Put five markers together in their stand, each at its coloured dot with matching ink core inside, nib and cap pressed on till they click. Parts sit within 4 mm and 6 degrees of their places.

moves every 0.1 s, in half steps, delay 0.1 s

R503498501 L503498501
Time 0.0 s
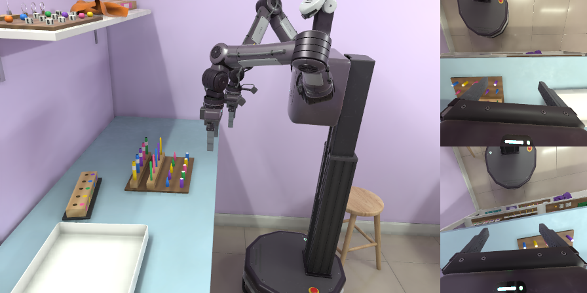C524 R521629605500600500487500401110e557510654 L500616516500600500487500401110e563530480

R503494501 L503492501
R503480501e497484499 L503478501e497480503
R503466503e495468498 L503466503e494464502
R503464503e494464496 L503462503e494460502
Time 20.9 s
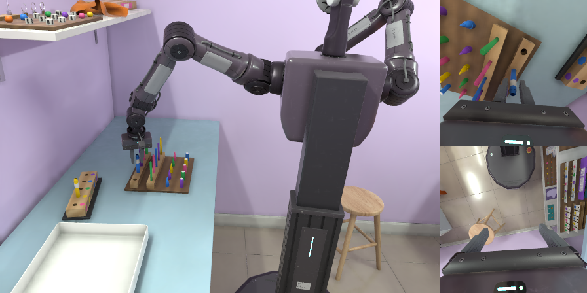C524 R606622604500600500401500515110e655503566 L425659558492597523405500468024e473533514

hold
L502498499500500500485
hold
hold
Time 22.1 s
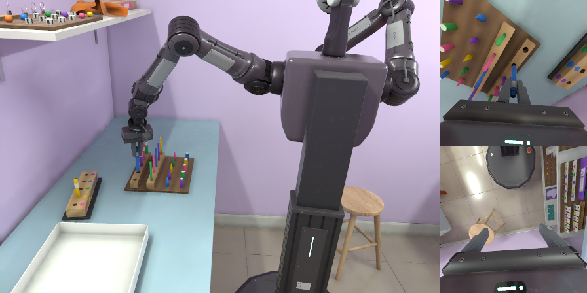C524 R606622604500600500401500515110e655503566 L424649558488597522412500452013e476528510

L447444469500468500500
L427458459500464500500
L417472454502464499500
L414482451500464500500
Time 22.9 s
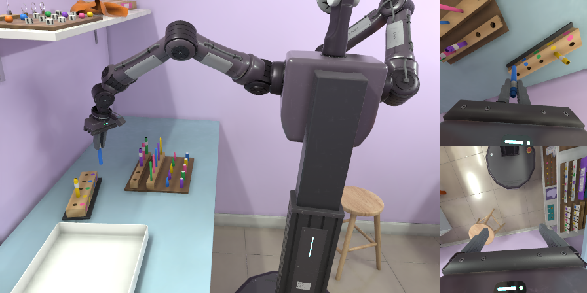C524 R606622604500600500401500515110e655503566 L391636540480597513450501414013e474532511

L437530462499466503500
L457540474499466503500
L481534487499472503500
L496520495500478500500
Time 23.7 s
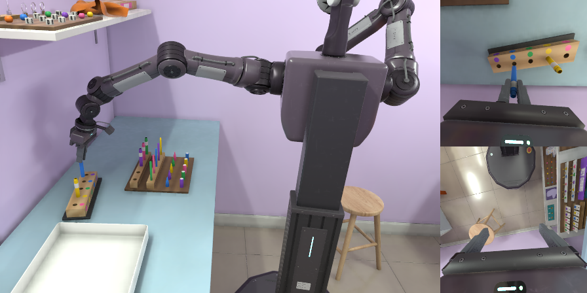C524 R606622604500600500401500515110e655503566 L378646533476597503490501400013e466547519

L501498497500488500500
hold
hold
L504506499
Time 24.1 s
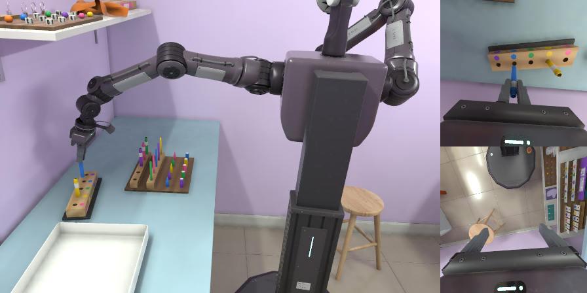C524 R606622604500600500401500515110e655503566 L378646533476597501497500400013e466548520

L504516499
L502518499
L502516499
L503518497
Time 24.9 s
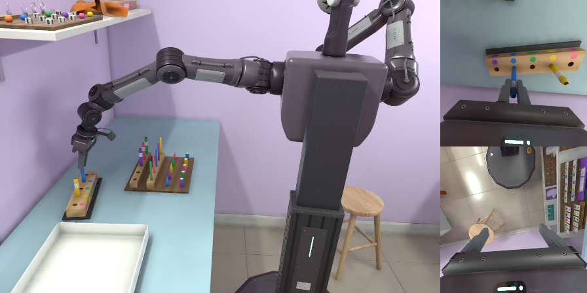C524 R606622604500600500401500515110e655503566 L378653533476597501497500400013e465552521

hold
L503508497
L503520497
L501524497
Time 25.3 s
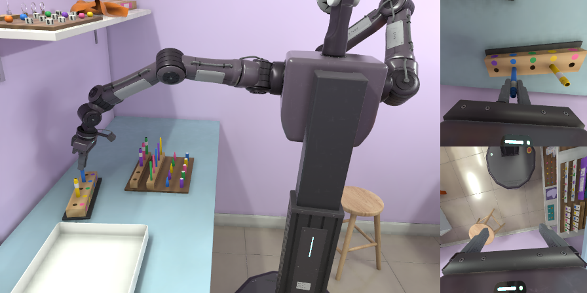C524 R606622604500600500401500515110e655503566 L378655533476597501497500400013e465553521

L501522497500500500510
L501512497500500500505
L502504499501500502511
L503500497
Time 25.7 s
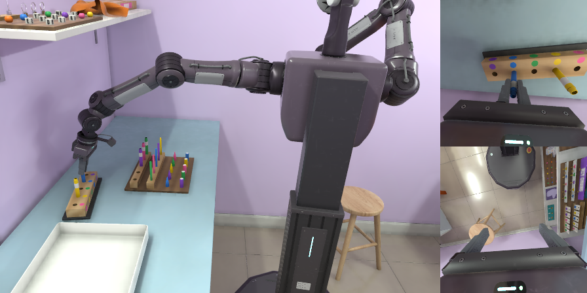C524 R606622604500600500401500515110e655503566 L378659533476597501497500400013e464556523

hold
hold
L502500499
hold
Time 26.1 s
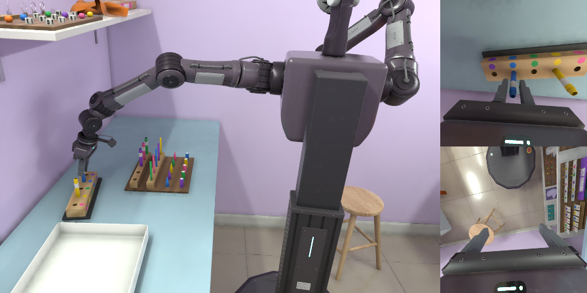C524 R606622604500600500401500515110e655503566 L378659532475597501497501400024e465556522

L504494499500500500512
L503486497500506500500
L503474497500512500500
L503456497500516500500e504468499
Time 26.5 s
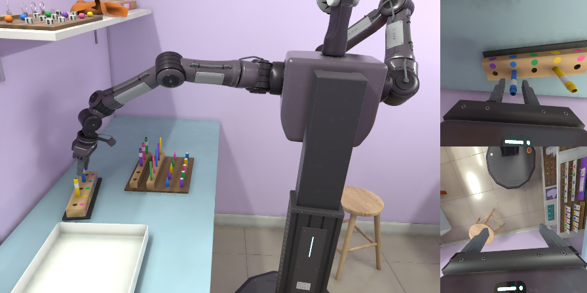C524 R606622604500600500401500515110e655503566 L378658533475597502494501400036e465556522

L506442498500516500500
L515438506500520500500
L527438518500526500500
L546446535500530500500
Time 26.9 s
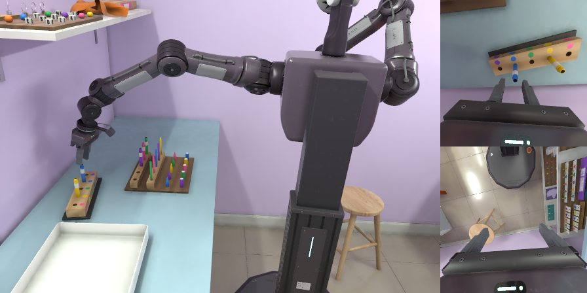C524 R606622604500600500401500515110e655503566 L380646534476597505479500402036e467546519

L563458548500534500500
L572470556500536500500
L575480559502536499500
L576488561502536499500
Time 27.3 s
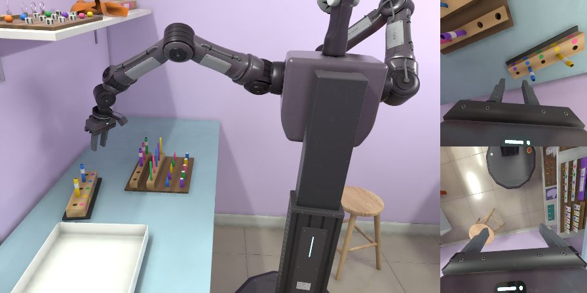C524 R606622604500600500401500515110e655503566 L394637546478597511454500411036e472533513

L575494559500536500500
L576498561499536498500
L576502561501536497500
L575510559502536499500
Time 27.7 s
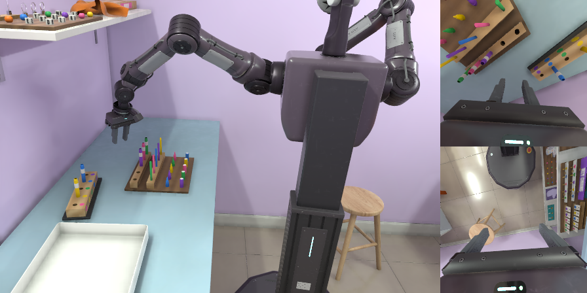C524 R606622604500600500401500515110e654503566 L410636560482597517431500427036e476527511

L570518557500534500500
L555532543500532500500
L537540528500528500500
L519532513500524500500
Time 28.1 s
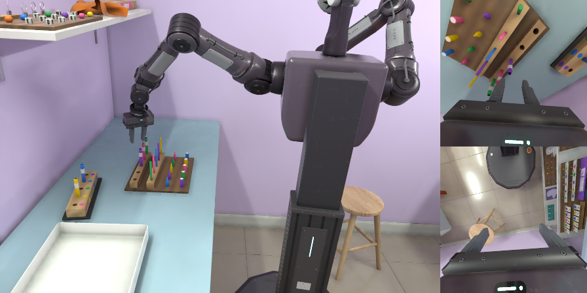C524 R606622604500600500401500515110e654503566 L424642571487597521415500448036e476527513

L507520502502518499500
L503510497502516499500
L501502497500516500500
L501500497500516500500
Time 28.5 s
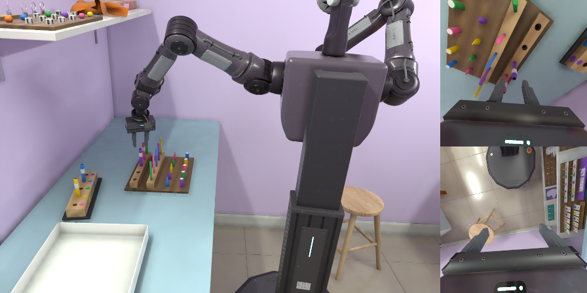C524 R606622604500600500401500515110e654503566 L425647572490597523408500461036e474529515

L502498499500514500500
L501498497500508500500
hold
hold
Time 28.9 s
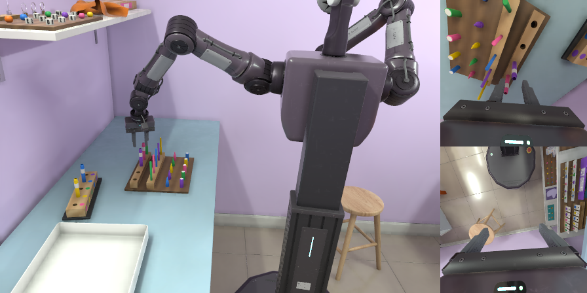C524 R606622604500600500401500515110e654503566 L425647573493597523405500469036e474528517

hold
L501510497
L501526497500500500488
L501542497
L502550499
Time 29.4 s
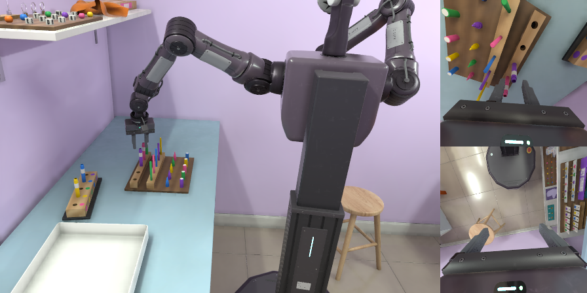C524 R606622604500600500401500515110e654503566 L425650572493597523405500469036e473530517

L502542499
L501526497
L503510497
hold
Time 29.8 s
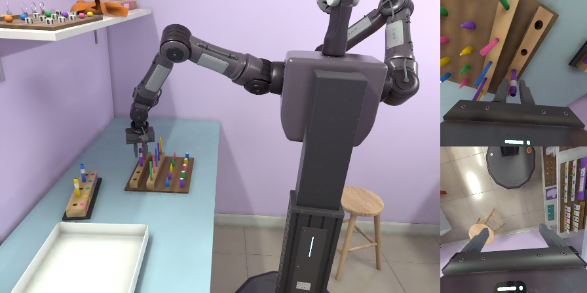C524 R606622604500600500401500515110e654503566 L425659572493597523405500469024e470535520

hold
L501498497501500502485
L499498498
hold
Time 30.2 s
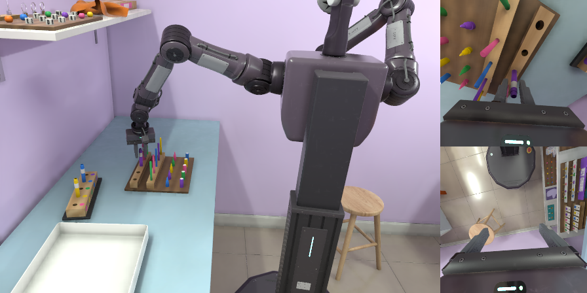C524 R606622604500600500401500515110e655503566 L425660572492597524405500469024e469536520

hold
hold
hold
L503496497500498500496
L501486497500490500504
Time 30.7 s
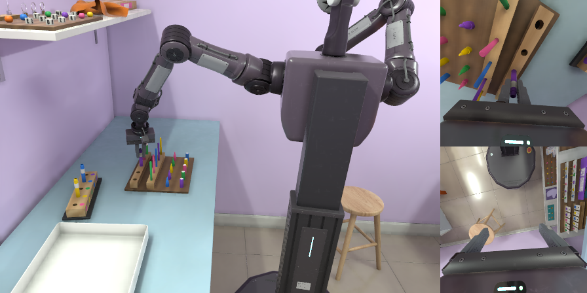C524 R606622604500600500401500515110e654503566 L425659573492597524405500469013e469536520

L501474497500482500500
L504458499500480500500
L501444497500478500500
L488434489500476500500
